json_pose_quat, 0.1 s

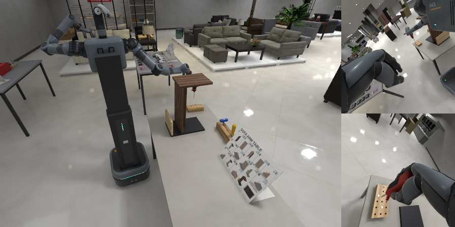R 14 -819 1007, -2 0 -100, -53 -85 1, 35, tips 17 25 123, 26 76 125, 6 77 125, -15 70 121. L 462 115 1452, -3 -12 -99, 15 98 -12, 11, tips 17 -33 124, 25 -60 125, 6 -60 125, -14 -60 120. Base. Camera -1516 21 1799, 78 -29 -56, -35 -93 -1
{"right": {"position": [0.014, -0.819, 1.007], "rotation": [0.002, 0.961, -0.275, -0.008], "gripper": 0.035, "thumb": [0.017, 0.025, 0.123], "index": [0.026, 0.076, 0.125], "middle": [0.006, 0.077, 0.125], "ring": [-0.015, 0.070, 0.121]}, "left": {"position": [0.462, 0.115, 1.452], "rotation": [0.009, -0.076, -0.995, 0.061], "gripper": 0.011, "thumb": [0.017, -0.033, 0.124], "index": [0.025, -0.060, 0.125], "middle": [0.006, -0.060, 0.125], "ring": [-0.014, -0.060, 0.120]}, "base": [0.000, 0.000, 0.000]}

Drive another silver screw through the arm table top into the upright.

{"right": {"position": [0.008, -0.823, 0.979], "rotation": [0.005, 0.962, -0.274, -0.008], "gripper": 0.020, "thumb": [0.024, 0.068, 0.103], "index": [0.024, 0.046, 0.115], "middle": [0.006, 0.058, 0.118]}, "left": {"index": [0.024, -0.061, 0.125], "ring": [-0.014, -0.060, 0.121]}}
